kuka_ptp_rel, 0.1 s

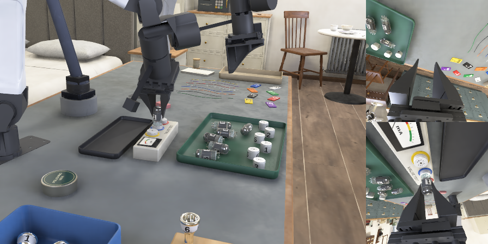R joints 38 6 111 49 63 -62, 292 -61 68, -12 49 -86, -97 -24 0, 21. L joints 14 9 90 71 95 34, 366 211 137, 18 4 -98, -35 94 -3, 38. Camera 695 -771 344, -40 85 -34, 90 44 4

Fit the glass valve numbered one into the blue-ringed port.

R: PTP_REL {A1 0.00, A2 0.00, A3 0.00, A4 0.07, A5 0.00, A6 -0.03}
R: GRIP(35.5)
